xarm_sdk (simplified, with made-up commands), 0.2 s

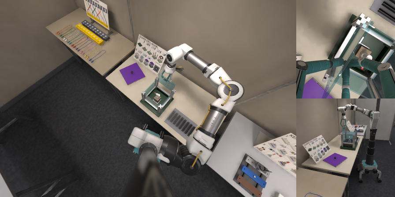R 534 68 1190, 0 0 -100, -96 29 0, 1, tips 0 -10 199, 4 3 199, -4 3 199. Base. Head 24 69. Camera 29 18 1991, 33 15 -93, 40 -92 0
arm.set_servo_cartesian([533.7, 68.3, 1190.1, -179.8, -0.2, -106.9])
arm.set_gripper_position(4)
arm.move_thumb(0.0, -10.0, 199.1)
arm.move_index(4.1, 3.0, 199.2)
arm.move_middle(-4.3, 3.0, 198.7)
base.move(0.0, 0.0, 0.0)
head.move(23.8, 68.7)

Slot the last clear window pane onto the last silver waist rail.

arm.set_servo_cartesian([534.0, 68.1, 1131.7, -179.8, -0.2, -106.8])
arm.set_gripper_position(36)
arm.move_thumb(0.0, 2.9, 194.6)
arm.move_index(-11.1, -6.3, 192.0)
arm.move_middle(11.9, -7.1, 191.1)
